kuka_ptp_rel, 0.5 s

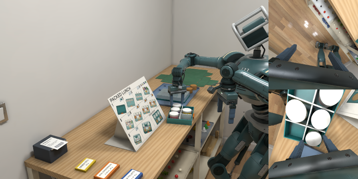R joints 88 51 -91 113 -93 88 -39, 420 -206 68, 0 0 -100, 98 17 0, 65. L joints 110 77 -85 122 -72 108 -132, 337 327 220, 0 0 -100, 0 -100 0, 110. Torso joints 383. Base. Camera 841 1389 751, -8 -94 -34, -99 10 -3

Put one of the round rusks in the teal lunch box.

R: PTP_REL {A1 2.10, A2 15.90, A3 2.83, A4 8.57, A5 2.93, A6 3.84, A7 -9.16}
R: GRIP(60.6)
L: PTP_REL {A1 -0.03, A2 0.04, A3 -0.01, A4 -0.03, A5 -0.03, A6 -0.02, A7 -0.08}
